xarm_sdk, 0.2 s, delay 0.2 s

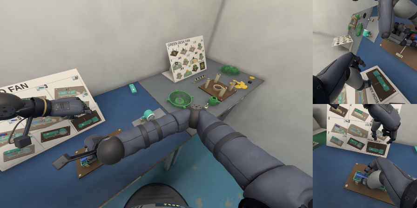R 286 266 54, -23 46 -86, 87 49 3, 1, tips 17 35 125, 16 59 126, 7 43 68, -10 42 61, -21 41 55. L 439 319 125, 43 16 -89, -35 94 0, 29, tips 15 -16 124, 15 -77 125, 6 -44 74, -10 -40 66, -22 -39 59. Base. Camera 131 -3 504, 70 -3 -72, -4 -100 0
right.set_servo_cartesian([285.6, 266.4, 54.3, 177.8, -30.6, 120.7])
right.set_gripper_position(12)
right.move_thumb(16.5, 35.1, 124.6)
right.move_index(16.1, 59.3, 125.7)
right.move_middle(6.7, 43.5, 67.8)
right.move_ring(-9.8, 41.6, 60.6)
right.move_little(-21.1, 40.7, 54.8)
left.set_servo_cartesian([439.1, 319.2, 124.5, -179.9, 27.0, -159.4])
left.set_gripper_position(258)
left.move_thumb(15.2, -16.2, 124.2)
left.move_index(15.1, -76.8, 125.2)
left.move_middle(6.5, -43.8, 74.3)
left.move_ring(-9.8, -39.9, 65.6)
left.move_little(-21.6, -39.3, 59.0)
base.move(0.0, 0.0, 0.0)

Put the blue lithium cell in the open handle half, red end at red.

right.set_servo_cartesian([285.9, 266.6, 53.4, 177.8, -30.5, 120.7])
right.set_gripper_position(32)
right.move_thumb(16.6, 33.1, 124.5)
right.move_index(15.8, 61.6, 125.9)
right.move_ring(-9.9, 41.6, 60.5)
right.move_little(-20.7, 40.7, 55.0)
left.set_servo_cartesian([439.2, 319.6, 124.6, -179.9, 27.0, -159.4])
left.set_gripper_position(259)
left.move_thumb(15.3, -16.2, 124.2)
left.move_index(15.2, -76.1, 125.1)
left.move_middle(6.5, -43.8, 74.4)
left.move_ring(-9.8, -39.9, 65.8)
left.move_little(-21.5, -39.3, 59.1)
